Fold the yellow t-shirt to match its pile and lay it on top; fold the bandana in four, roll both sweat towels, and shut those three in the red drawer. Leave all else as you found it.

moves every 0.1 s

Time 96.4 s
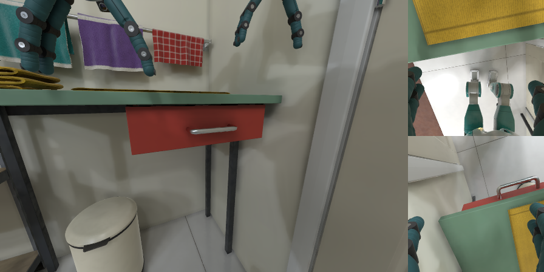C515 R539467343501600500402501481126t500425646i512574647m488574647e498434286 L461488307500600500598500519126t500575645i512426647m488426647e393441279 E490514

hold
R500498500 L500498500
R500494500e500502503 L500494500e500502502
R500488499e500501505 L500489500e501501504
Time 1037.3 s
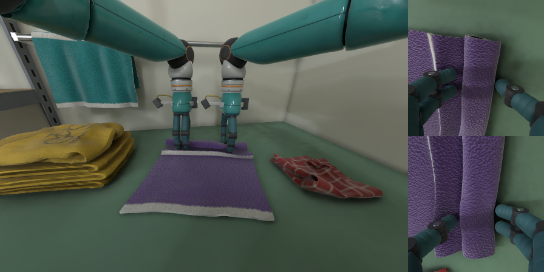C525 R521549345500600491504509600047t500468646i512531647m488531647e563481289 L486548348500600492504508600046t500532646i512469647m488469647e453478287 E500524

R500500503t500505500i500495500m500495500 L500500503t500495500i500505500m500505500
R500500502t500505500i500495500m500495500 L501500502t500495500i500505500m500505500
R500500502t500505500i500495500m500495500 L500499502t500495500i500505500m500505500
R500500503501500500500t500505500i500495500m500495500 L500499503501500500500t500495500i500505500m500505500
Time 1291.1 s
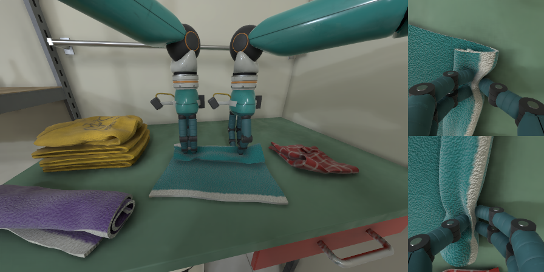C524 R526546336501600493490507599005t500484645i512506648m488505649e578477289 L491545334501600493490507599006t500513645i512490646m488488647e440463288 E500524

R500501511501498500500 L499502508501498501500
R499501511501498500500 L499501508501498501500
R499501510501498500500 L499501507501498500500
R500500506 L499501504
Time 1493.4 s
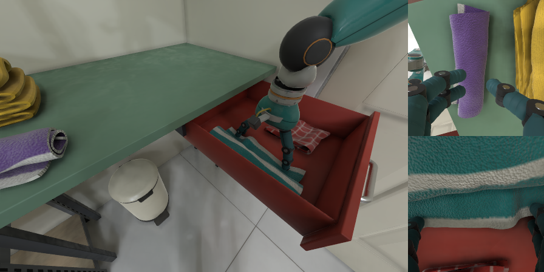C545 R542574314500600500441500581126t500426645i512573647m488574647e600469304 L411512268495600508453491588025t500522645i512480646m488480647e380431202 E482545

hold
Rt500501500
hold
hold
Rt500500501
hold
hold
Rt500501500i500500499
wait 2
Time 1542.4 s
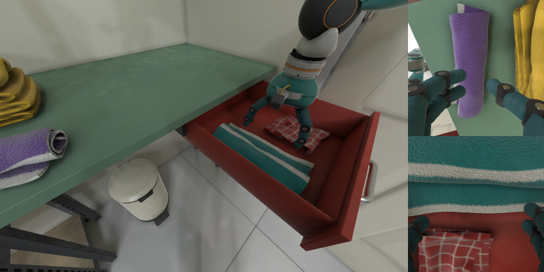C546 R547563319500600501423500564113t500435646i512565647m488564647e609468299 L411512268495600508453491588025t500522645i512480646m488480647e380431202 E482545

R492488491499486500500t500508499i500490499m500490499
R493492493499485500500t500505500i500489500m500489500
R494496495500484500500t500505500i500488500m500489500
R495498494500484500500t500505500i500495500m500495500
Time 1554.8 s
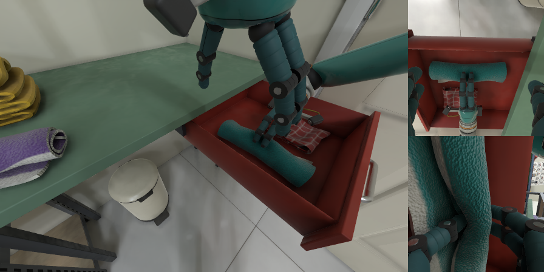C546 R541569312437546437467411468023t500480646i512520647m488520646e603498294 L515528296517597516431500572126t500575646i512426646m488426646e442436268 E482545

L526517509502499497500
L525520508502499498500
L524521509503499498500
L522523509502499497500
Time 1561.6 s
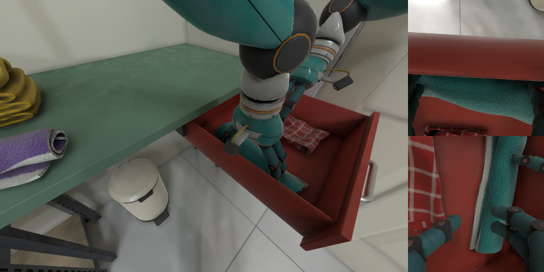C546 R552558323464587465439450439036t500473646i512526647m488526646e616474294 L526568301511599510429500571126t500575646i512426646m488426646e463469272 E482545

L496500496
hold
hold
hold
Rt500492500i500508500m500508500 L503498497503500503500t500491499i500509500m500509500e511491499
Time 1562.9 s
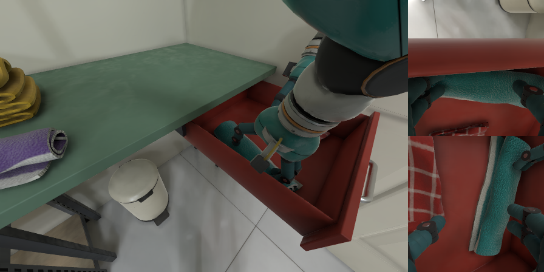C546 R552558323464587465439450439077t500452646i512546647m488547647e615474294 L529564296491595529432473568081t500554646i512456647m488455647e479460269 E482545

L504497496507500507500t500491500i500512500m500512500
L504498495507500507500t500491500i500512500m500512500
L504498495506500506500t500491500i500505500m500510500
R495498501502501497500 L504499497504500504500t500491500i500505500m500505500e508505497
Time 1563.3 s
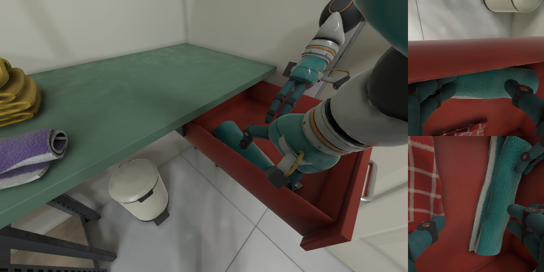C546 R552558323464587465439450439077t500452646i512546647m488547647e615474294 L530563295482591538436459565057t500543646i512469647m488468647e488459266 E482545

R491497501504502495500e496491505 L503500498t500489500m500504500e499508501
R489497501505503494500 L501502497t500496500i500501500m500501500
R488496502506503494500 L501501498t500497499i500504499m500505499
R488497501505503494500 L502502498t500496500i500501500m500501500
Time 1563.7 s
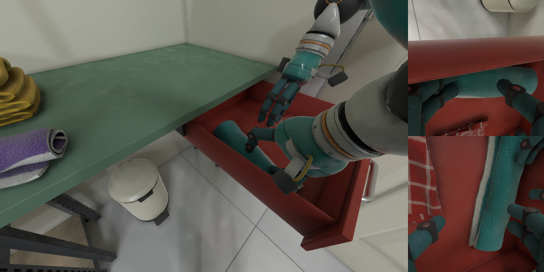C546 R547557324471592472432460438077t500452646i512546647m488547647e614470296 L531563294480590540436457564046t500535645i512472647m488472646e488461266 E482545

R489498500505503495500 L502502498t500495500
R489498499505503495500 L502502498t500495500
R488498499505503494500 L502501498i500504499m500504499
R489499498505503494500 L502501498t500499500i500499500m500499500
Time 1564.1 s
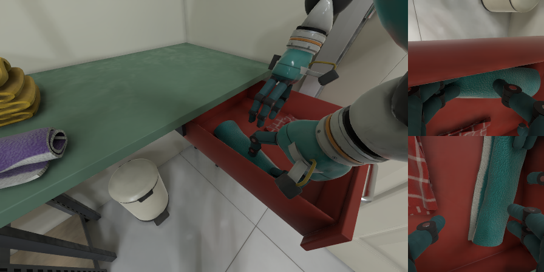C546 R542556324478595481427470439077t500452646i512546647m488547647e611468298 L532563293480590540436457564039t500529645i512473646m488473646e489462266 E482545

R489499498505503494500 L502501498i500499500m500499500
R490500498505503494500 L502501498
R490501498504503494500 L502502498
R490501497504503494500 L502502497
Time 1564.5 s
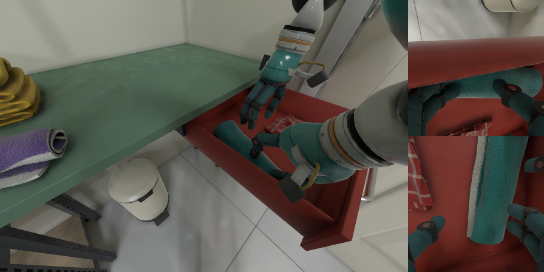C546 R538556323485598488422481441077t500452646i512546647m488547647e607467300 L533564292480590540436457564039t500529645i512472646m488473646e489462265 E482545

R490501497505502494500 L502501497
R490501497505503494500e485496508 L502501498
R490501497504503494500 L502501498e498506501
R490502496504503494500 L502501498e496509502
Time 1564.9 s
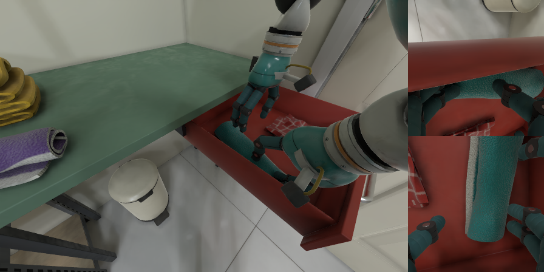C545 R533556322494600496418493443077t500452646i512546647m488547647e601466303 L534564291480590540436457564039t500529645i512472646m488473646e490464265 E482545

R490503495504503494500 L502502498e496508501
R489502496505503494500
R490502496505502494500
R494502497502501496500 Lm500498501
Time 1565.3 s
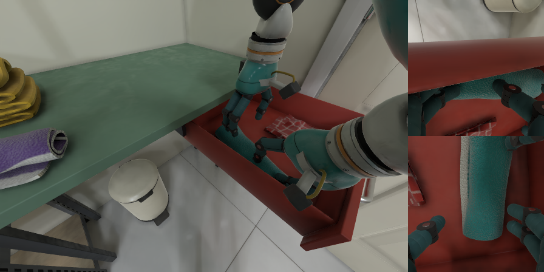C545 R529558320503600502416504446077t500452646i512546647m488547647e593467306 L535565291480590540436458564039t500529645i512472646m488473646e489466265 E482545

L501500500
L501500500
hold
R500501500500500501500t500504500i500496500m500496500
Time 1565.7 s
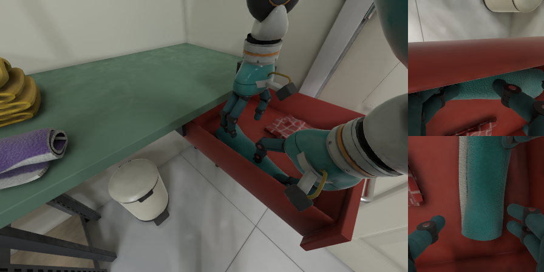C546 R529558320504600503415505447077t500452646i512546647m488547647e592467307 L535565291480590540436458564040t500529645i512472646m488472647e489466265 E482545

R501501502497500505500t500512500i500489500m500488500
R502502504494500509500i500489500m500488500
R503503505493500511500t500511500i500488500m500488500
R501504505493500512500t500511500i500488500m500488500
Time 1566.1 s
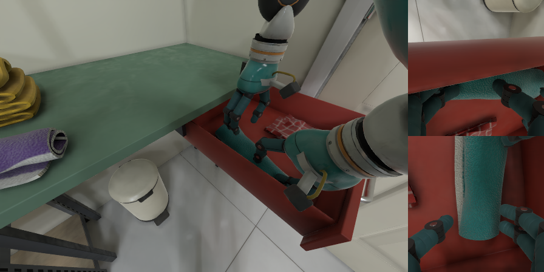C546 R529559321493600496416492447054t500464646i512535647m488535647e597469305 L535565291480590540436458564040t500529645i512472646m488472647e489466265 E482545

R500505504492500512500t500504499i500497499m500497499 Lm500499500
R500506504492500512500t500503500i500497500m500498500
R501506505494500511500t500503499i500497499m500498499
R501507505495500510500t500509498i500493499m500494499
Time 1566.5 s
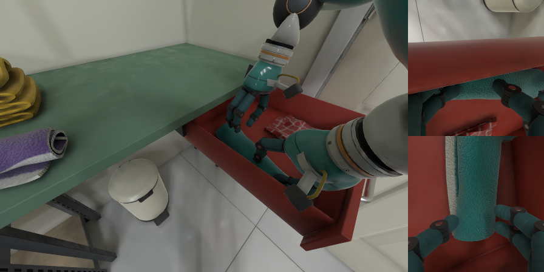C546 R529561323476596485419472449042t500470646i512529647m488530646e603473302 L535565291480590540436458564040t500529645i512472646m488472647e489466265 E482545

R500508504495500509500t500501500i500499500m500500501
R500509503496500507500t500505499i500497500m500497500 Lm500498500
R501509502497500504500t500498501i500500501m500499501
R501510501498500502500
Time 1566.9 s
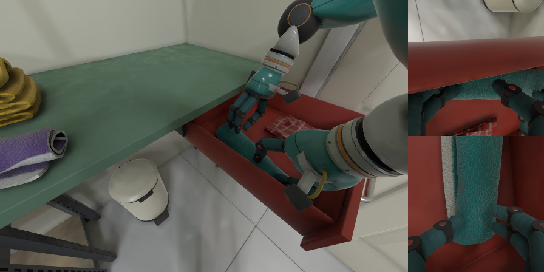C546 R529565324467592479422461451034t500475645i512525646m488526646e604477300 L535565291480590540436458564040t500529645i512472646m488472647e489466265 E482545

R501510501
R502510501
R501509500
R500507500
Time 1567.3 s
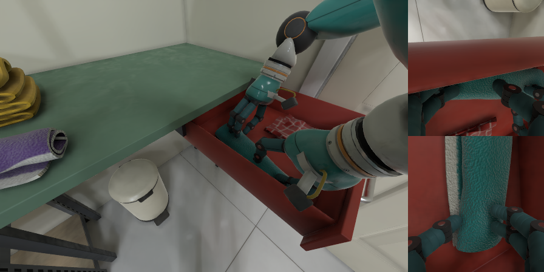C546 R530569325466591478423460451036t500473645i512526647m488526647e604480300 L535565291480590540436458564040t500529645i512472646m488472647e489466265 E482545

R500506500
R500505500
hold
hold
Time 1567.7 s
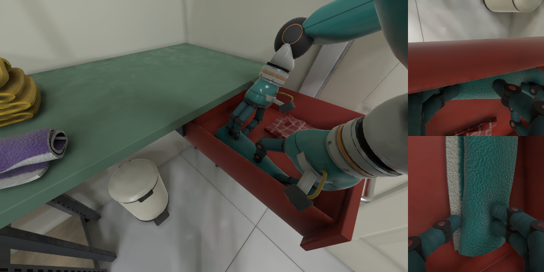C546 R530571325466592478423460451036t500473645i512526647m488526647e603482300 L535565291480590540436458564040t500529645i512472646m488472646e489466265 E482545

hold
R500501500
R499502499500498501500
R498502497500497501500i500500499
R497501496500497500500t500499500
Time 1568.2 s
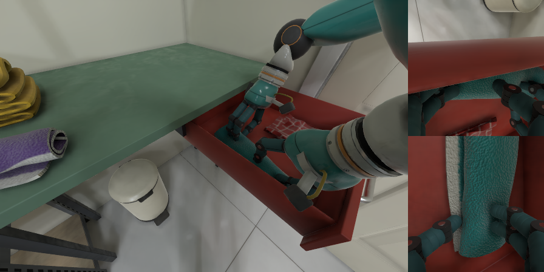C546 R529571324466591477424459449035t500473645i512526646m488526647e603482300 L535565291480590540436458564040t500529645i512472646m488472646e489466265 E482545

R496501495e496498503
R496501495500498500500i500501500
R496501495500497500500
R496501495 Lm500499500
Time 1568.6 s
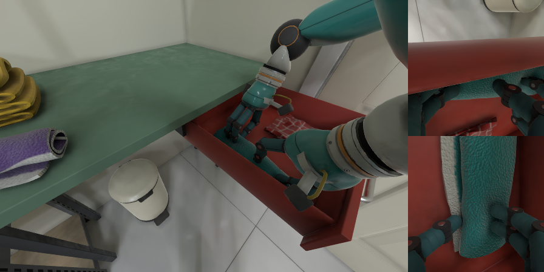C546 R527571322467591476426459446036t500473645i512526646m488526647e602481301 L535565291480590540436458564040t500529645i512472646m488472646e489466265 E482545

R496501495500498500500
R496501495500498500500i500501501
Rt500498501
Lm500499501
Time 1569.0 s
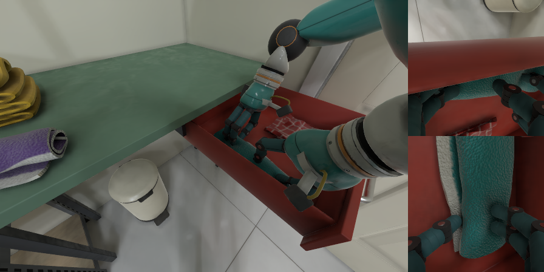C545 R526571320468591476427460445036t500473646i512527647m488526646e601482301 L535565291480590540436458564040t500529645i512472646m488472647e489466265 E482545

Rm500500499
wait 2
R498501497499498500500i500499500
R497501495499497500500
R496501494500497500500m500500501
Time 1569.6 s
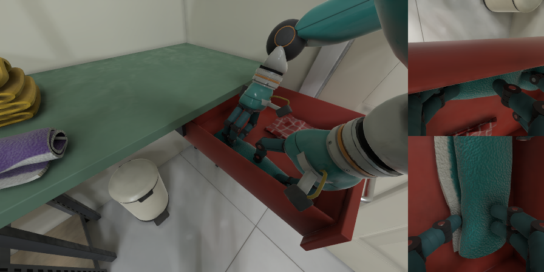C546 R525571319468591475429459443036t500473646i512526647m488526646e600482301 L535565291480590540436458564040t500529645i512472646m488472647e489466265 E482545

R496501494500496500500
R495501494500496500500
R496501495500496500500 Lm500500499
R496501495500496500500
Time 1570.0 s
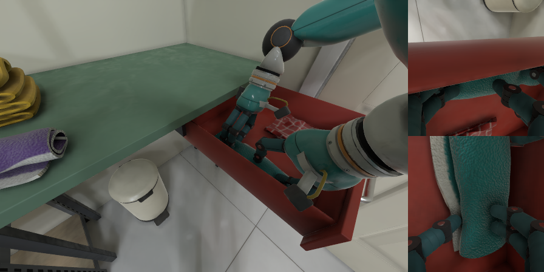C546 R524571317470592473432460439036t500473646i512526647m488526647e599482302 L535565291480590540436458564040t500529645i512472646m488472646e489466265 E482545

R496501494500496500500i500501500
R496501494500497500500
R496501495499497500500
R497501496 Lm500499501
